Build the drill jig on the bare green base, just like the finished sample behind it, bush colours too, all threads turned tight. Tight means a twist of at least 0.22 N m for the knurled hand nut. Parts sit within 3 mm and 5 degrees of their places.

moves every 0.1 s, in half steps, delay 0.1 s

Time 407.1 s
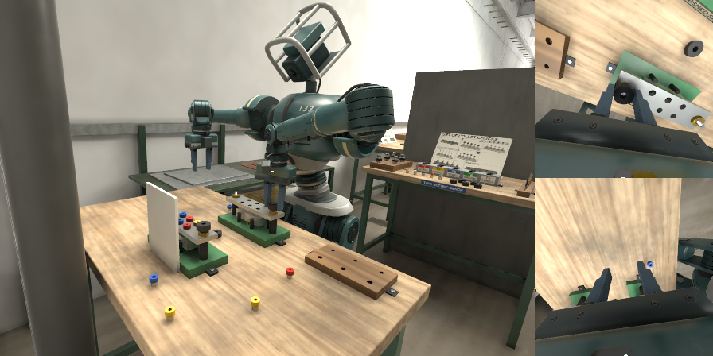C515 R441562510500600500572500570046e423517583 L507575451500600500417500556033e548502392

hold
L500500500500510500500e500492500
L500500500500546500500e500492500
L500500500500580500500
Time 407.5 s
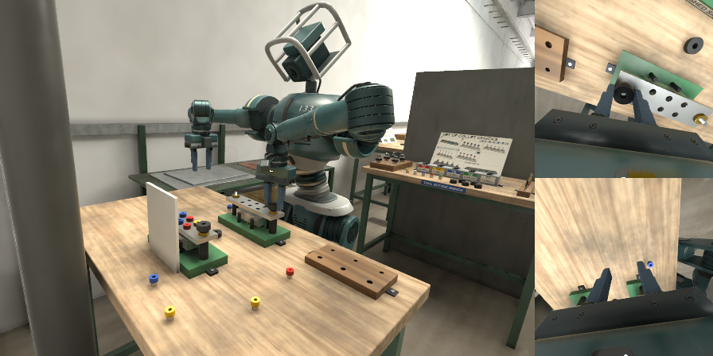C515 R441562510500600500572500570046e423517583 L507575451500600500421500561033e548501392

L500500500500566500500
L500500500500530500500
hold
hold
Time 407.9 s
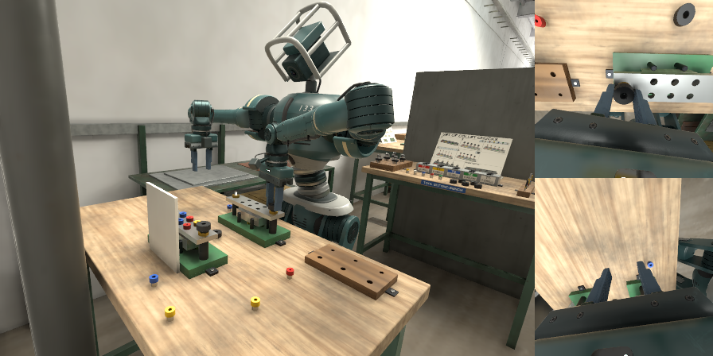C515 R441562510500600500572500570046e423517583 L507575451500600500447500585033e547501392

L502500499500546500500
L502500499500586500500
L500500500500568500500
L500500500500528500500
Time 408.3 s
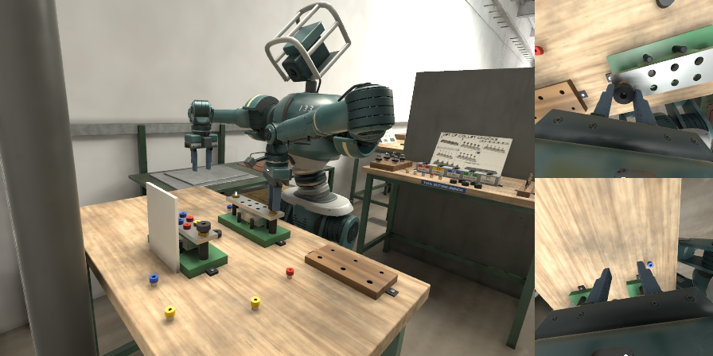C515 R441562510500600500572500570046e423517583 L507575452500600500480500598034e548501392

hold
hold
L500500500500502500510
L500500500500502500508
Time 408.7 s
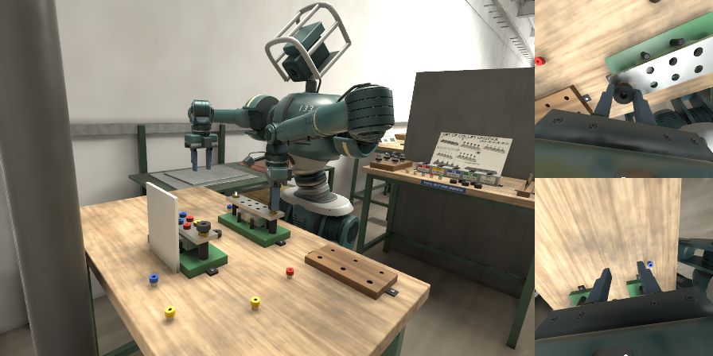C515 R441562510500600500572500570046e423517583 L507575452500600500485500599033e548502392

hold
hold
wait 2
R512512473500490500500 L502480499500498500500e505480502
R524524443500480500500 L502462493500492500500
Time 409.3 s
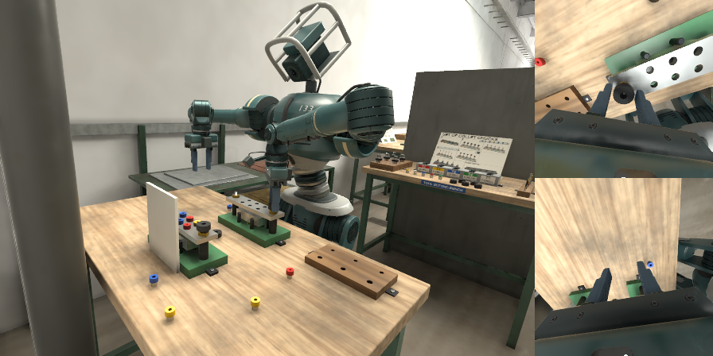C515 R441562510500600500572500570046e423517583 L507575452500600500486500599041e547502392

R534532422500472500500e466518399 L506458468500474500500
R537536413500466500500e471520389 L513470440500458500490
R539538408500464500500 L518492419500448500500
R539538406500464500500 L520514408499442498500
